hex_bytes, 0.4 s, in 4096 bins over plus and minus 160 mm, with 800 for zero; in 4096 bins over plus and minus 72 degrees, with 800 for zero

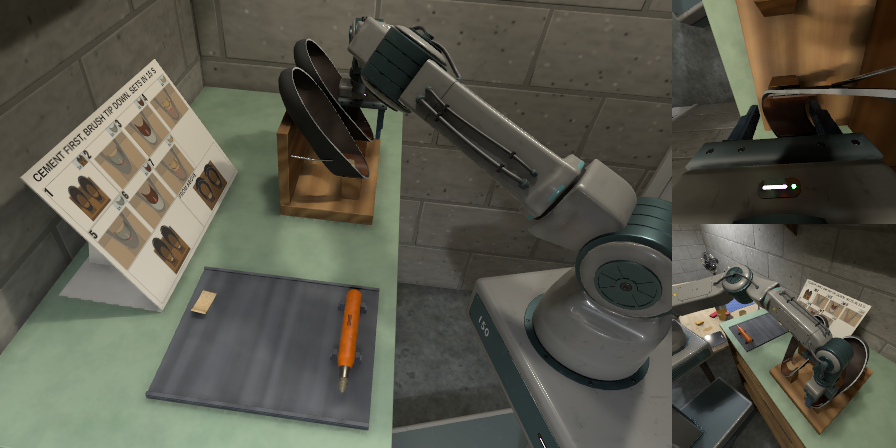R 84 574 979, 1 100 0, -99 1 13, 72. Camera 665, 3 66 75, 100 -4 0

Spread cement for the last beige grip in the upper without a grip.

8097F779F800800800661
